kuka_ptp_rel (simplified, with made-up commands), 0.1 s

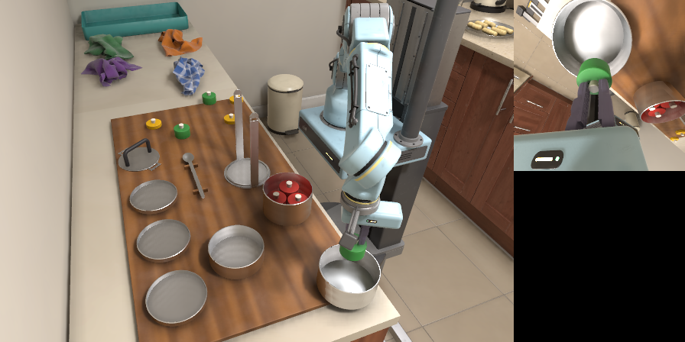R joints -58 50 4 67 -25 75 161, 382 554 971, 0 0 -100, 87 -50 0, 14. Torso joints 527. Base. Camera 730 971 1544, -27 -74 -62, -94 34 0

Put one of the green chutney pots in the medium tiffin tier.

PTP_REL {A1 0.07, A2 0.47, A3 -0.04, A4 0.50, A5 0.38, A6 -1.20, A7 0.35}
GRIP(0.0)
